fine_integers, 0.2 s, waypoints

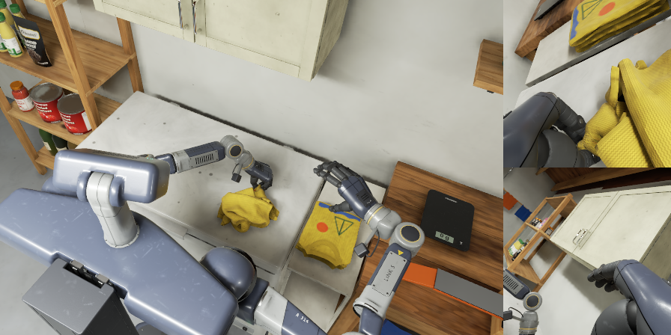R 430 -321 382, 33 69 -64, 27 58 77, 96, tips 15 -12 123, 21 106 124, 4 107 125, -13 107 122, -28 104 102. L 600 -77 15, 0 0 -100, -37 93 0, 0, tips 15 -37 125, 23 -52 126, 5 -52 126, -12 -47 122, -28 -49 109. Base. Camera -224 -374 1211, 59 24 -77, 44 -90 5
42951,-32113,38200,5823,26240,12257,9600,1509,-1216,12299,2106,10588,12378,397,10664,12546,-1285,10729,12164,-2814,10437,10222,59992,-7723,1524,5932,-30846,-35,0,1506,-3698,12508,2345,-5168,12615,457,-5191,12607,-1237,-4748,12191,-2795,-4899,10924,0,0,0

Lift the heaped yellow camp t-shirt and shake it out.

42976,-32133,38187,5823,26246,12245,9600,1492,-1200,12307,2110,10591,12377,398,10684,12530,-1239,10746,12107,-2815,10434,10224,59919,-7789,1336,5909,-30836,-37,0,1861,-7107,10900,1841,-3166,11707,491,-4179,12098,-1234,-4785,12184,-2749,-4946,10920,-6,-3,-1
